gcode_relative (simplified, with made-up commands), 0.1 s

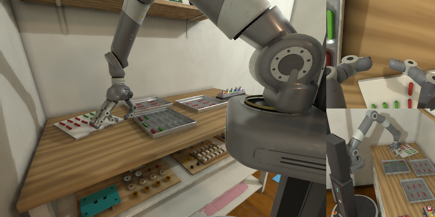R 629 -89 49, 2 6 -100, 43 90 6, 29, tips 0 -27 158, 30 125 157, 0 25 160, -30 124 157. Base. Camera 177 454 332, 37 -87 -32, -92 -38 -3

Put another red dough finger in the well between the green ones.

G91 G1 X27.6 Y6.8 Z0.3 A0.0 B0.0 C2.0 S28.6
